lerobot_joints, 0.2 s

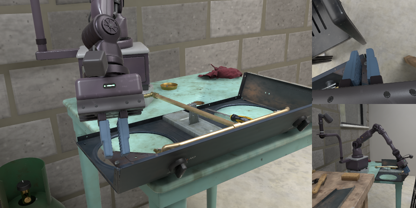R joints -2 52 -8 91 60 9 -62, 555 -26 107, 54 2 -84, 6 -100 1, 12. Camera 960 -32 307, -93 16 -32, 18 98 -4
{"j1.pos": -1.7, "j2.pos": 51.8, "j3.pos": -7.7, "j4.pos": 90.7, "j5.pos": 60.3, "j6.pos": 9.4, "j7.pos": -62.2, "grip.pos": 13}

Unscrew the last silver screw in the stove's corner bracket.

{"j1.pos": -7.4, "j2.pos": 52.4, "j3.pos": -12.7, "j4.pos": 91.7, "j5.pos": 64.2, "j6.pos": 4.8, "j7.pos": -52.9, "grip.pos": 13}
